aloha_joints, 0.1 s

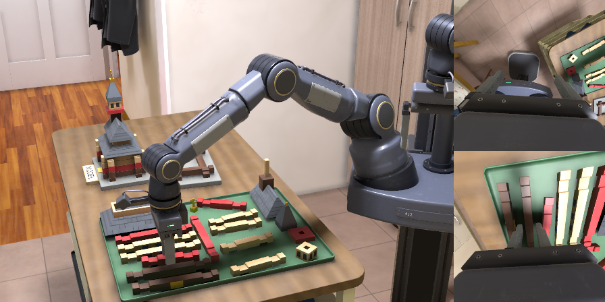R joints 32 50 -17 52 -2 66 18, 496 -593 56, 0 0 -100, -86 -51 0, 28. L joints -49 30 -1 80 -13 85 50, 374 -58 319, 0 0 -100, 0 -100 0, 110. Torso joints 578. Base. Camera 1584 -170 838, -88 -23 -42, -25 97 -1
[-0.847, 0.522, -0.019, 1.392, -0.226, 1.491, 0.876, 1.00, 0.561, 0.868, -0.291, 0.905, -0.043, 1.156, 0.323, 0.25, 0.578, 0.000, 0.000, 0.000]

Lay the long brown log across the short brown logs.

[-0.847, 0.522, -0.019, 1.393, -0.225, 1.492, 0.877, 1.00, 0.567, 0.883, -0.289, 0.903, -0.040, 1.139, 0.321, 0.25, 0.578, 0.000, 0.000, 0.000]
